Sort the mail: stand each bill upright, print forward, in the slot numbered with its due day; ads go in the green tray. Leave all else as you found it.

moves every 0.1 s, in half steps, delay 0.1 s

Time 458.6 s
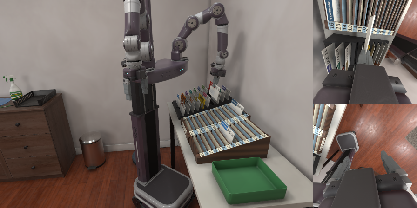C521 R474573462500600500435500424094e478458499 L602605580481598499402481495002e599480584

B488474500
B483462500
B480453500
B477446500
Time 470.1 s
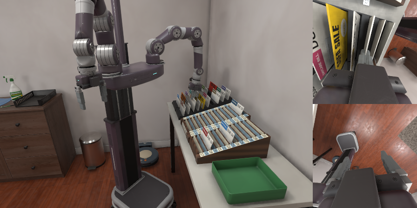C521 R430573441499600500435499424094e434458478 L569636611481598499402481495002e567511606

L510462430
L509476406
L506488393
L506494389
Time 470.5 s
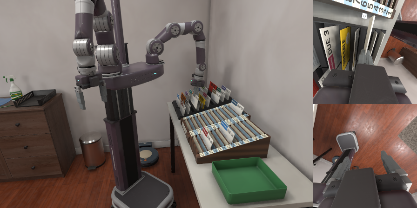C521 R430573441499600500435499424094e434458479 L572627597481598500402481495002e568502594

L504498388
L503498390
L503500392498500499500
L503500390
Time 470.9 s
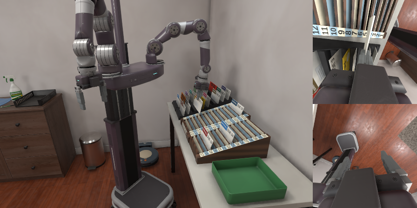C521 R430573441499600500435499424094e434458479 L573626573481598500402481495002e569501575

L506500389
L505500390
L508500389
L506500389
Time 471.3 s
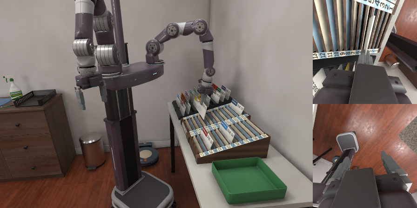C521 R430573441499600500435499424094e434458479 L574626550482598500402482495002e567503556

L506500389
L505500390
L508500389
L506500389
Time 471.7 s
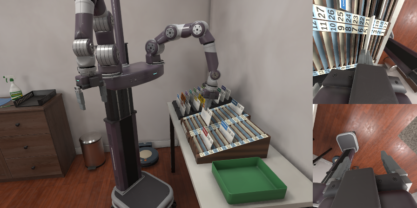C521 R430573441499600500435500424094e434458479 L576626526482598500402482495002e562506541

L506502389
L506504389
L505508397
L503510411
